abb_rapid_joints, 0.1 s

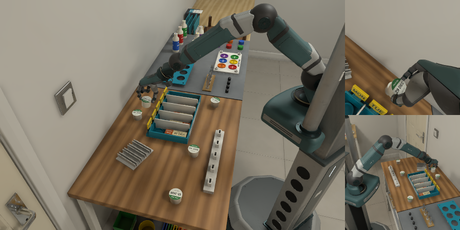R joints -49 43 86 7 9, 502 545 135, 2 17 -99, 73 67 13, 27, tips 15 16 124, 15 73 125, 6 45 63. Torso joints 667. Base. Camera -370 969 866, 63 -41 -65, -55 -83 -1
MoveAbsJ [-49.3,42.6,85.8,6.6,8.7], vmax, fine, tool0;
g_MoveTo 27.3;
Set_thumb [15.2,16.4,124.2];
Set_index [15.4,72.8,125.5];
Set_middle [6.4,44.6,62.9];
Set_torso [666.5];
Set_base [0.0,0.0,0.0];

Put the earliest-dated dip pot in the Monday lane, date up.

MoveAbsJ [-53.2,37.4,96.9,-1.8,8.3], vmax, fine, tool0;
g_MoveTo 12.5;
Set_thumb [15.3,24.5,123.4];
Set_index [16.2,64.9,124.3];
Set_middle [6.4,44.7,62.8];
